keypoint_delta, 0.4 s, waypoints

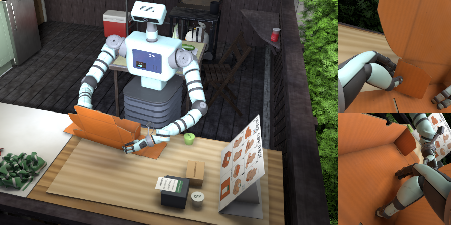R -305 1241 1571, 2 100 -2, 97 -2 -22, 81, tips 13 -8 103, 18 89 104, 3 91 105. L -180 1213 1461, -85 38 38, 38 -7 92, 7, tips 14 -33 102, 18 -54 105, 3 -51 104. Base. Camera 1263, 2 56 83, 100 -4 0

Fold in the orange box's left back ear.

R503511499495497503495502504t500502500i500500500m501499501 L556482491510497525490501477t499516502i500489500m500487500 B500500500
